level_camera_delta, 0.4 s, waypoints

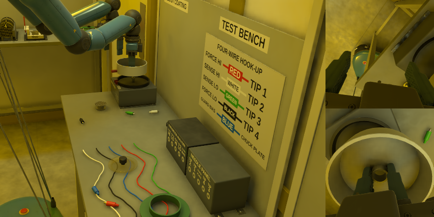R -115 542 1560, 0 100 -1, 4 -1 -100, 26. L -221 513 1729, 0 100 0, 72 0 -70, 94. Base. Camera 709, 2 43 90, 100 -5 0

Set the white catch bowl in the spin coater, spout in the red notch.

R506524527501507499490 L500500499 B500500500
